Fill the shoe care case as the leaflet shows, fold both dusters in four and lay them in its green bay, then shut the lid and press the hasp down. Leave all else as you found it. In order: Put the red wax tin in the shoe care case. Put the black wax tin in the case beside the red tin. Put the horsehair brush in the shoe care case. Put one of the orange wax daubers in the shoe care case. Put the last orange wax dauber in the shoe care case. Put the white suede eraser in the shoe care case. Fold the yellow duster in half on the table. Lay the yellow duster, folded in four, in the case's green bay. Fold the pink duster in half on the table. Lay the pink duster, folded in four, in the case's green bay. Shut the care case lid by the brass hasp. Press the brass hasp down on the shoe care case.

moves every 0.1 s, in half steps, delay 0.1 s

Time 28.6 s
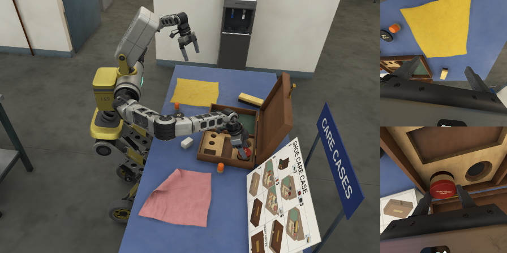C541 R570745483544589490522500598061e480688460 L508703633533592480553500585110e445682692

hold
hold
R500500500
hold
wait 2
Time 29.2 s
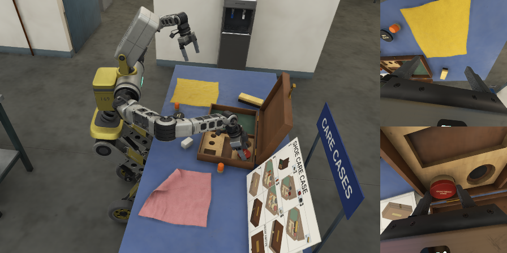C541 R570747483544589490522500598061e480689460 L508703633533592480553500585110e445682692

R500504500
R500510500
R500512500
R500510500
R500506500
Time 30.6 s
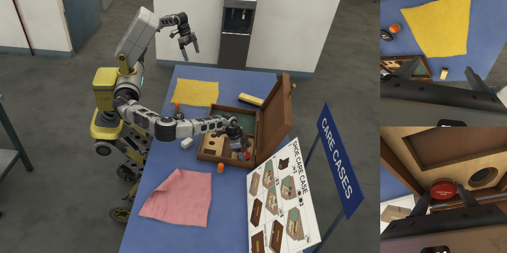C541 R571748483544589490522500598068e481690460 L508703633533592480553500585110e445682692

R488430511500492500523e490472498
R465444535498476502500e477474487
R442468556498460504500
R431486567498454504500
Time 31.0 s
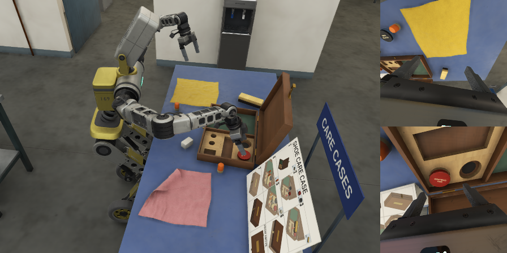C541 R567736487544589493513501599091e477685459 L508702633533592480553500585110e445682692

R425496573496450506500
R421500575496448506500
R421502575498448506500
R421502573498448506500e486496491
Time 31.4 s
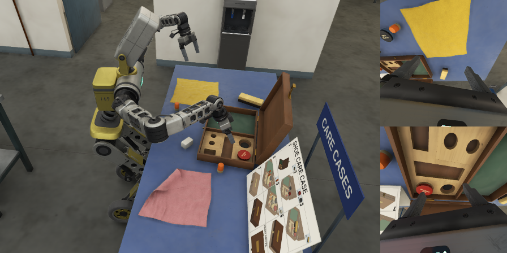C541 R550734502541591507476504597091e471685454 L508703633533592480553500585110e445682692

R421500575498448506500e490492496
R421500575498448506500e498492502
R421502573498448506500
R419500573498448506500
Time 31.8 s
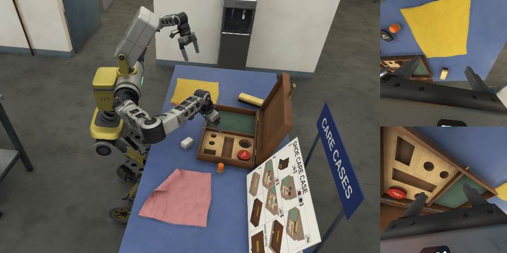C541 R533734518532593520440504580091e469684452 L508703633533592480553500585110e445682692

R419500573496450506500
R419500571496450506500
R419500571498448506500
R421500571498448506500e529482531
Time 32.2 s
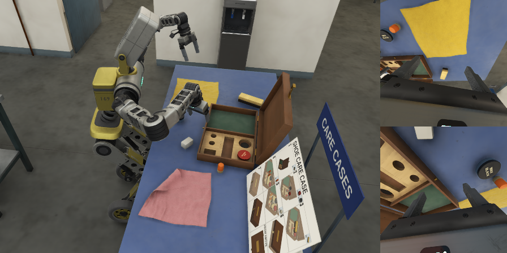C541 R515734534519594527414503550091e472683455 L508703633533592480553500585110e445682692

R421502569498450506500e532478537
R427506563498462504500
R438514553500476504500
R456516540500488502500
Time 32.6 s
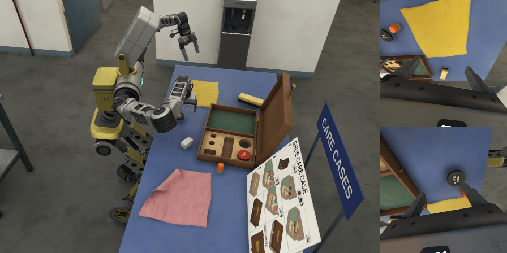C541 R498734549506596529401501517091e479678463 L508702633533592480553500585110e445681692

R473514525
R485508513
hold
hold
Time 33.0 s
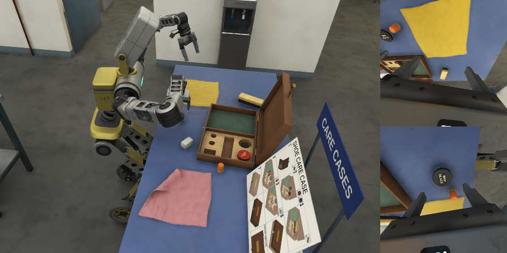C541 R491737556504596529401500511091e483677468 L508703633533592480553500585110e445682692

hold
hold
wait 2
R500516500
R500534502
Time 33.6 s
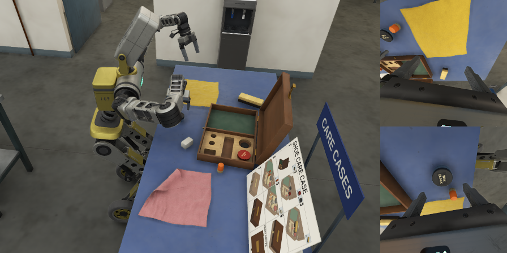C541 R491738556504596529401500512091e483677468 L508703633533592480553500585110e445682692

R500550504500498502500
R502556504e516520509
R500548502e512516507
R498536500e508512504
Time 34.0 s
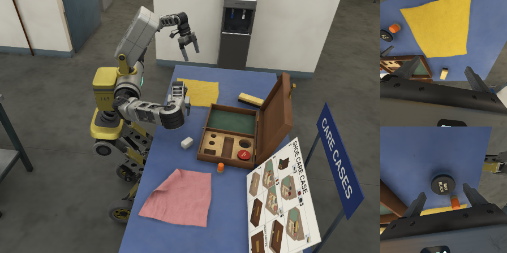C541 R491749556502596529401499511091e486681469 L508703633533592480553500585110e445682692

R500520498
hold
hold
R500498500500500500460
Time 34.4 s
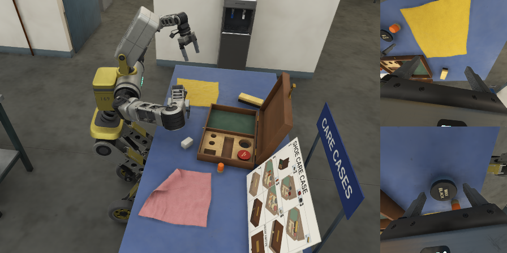C541 R491752556503596529401499511091e487683470 L508703633533592480553500585110e445682692

R500500500500500500460
R500500500500500500460
R500500500500500500490
R500500500500500500490
R500500500500500500490
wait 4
R500482500
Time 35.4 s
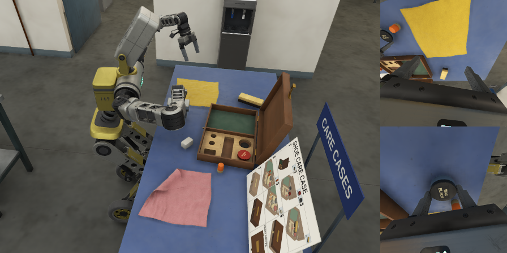C541 R491752556502596529401499511061e487683470 L508703633533592480553500585110e445682692

R500462500
R502438500500502498500
R508422496500504500500
R531428483500518500500
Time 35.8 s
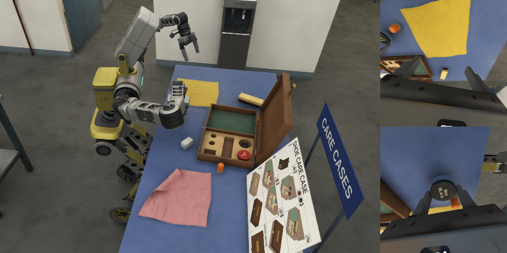C541 R491744556503596529401500511061e485680469 L508703633533592480553500585110e445682692

R555448468500534500500e471480479
R574474457500544500500
R586492452500552500500
R590500448500554500500
